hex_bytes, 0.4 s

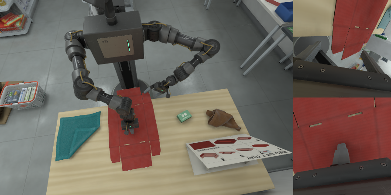R -122 973 228, 5 95 -31, -99 0 -16, 0. L 13 943 513, -70 71 -11, -70 -71 -11, 110. Base. Camera 995, -2 89 45, 100 2 0

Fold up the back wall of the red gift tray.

7F17FF834800800800FFF80080080080080080000C800800800
